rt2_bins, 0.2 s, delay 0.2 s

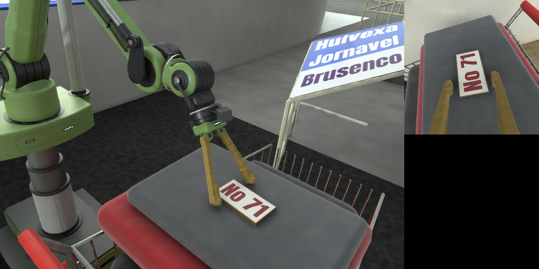R 906 74 961, 57 -5 -82, -9 -100 0, 96. Camera 1180 -365 1394, -56 66 -51, 74 67 5

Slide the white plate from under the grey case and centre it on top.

0 118 128 144 128 128 128 1
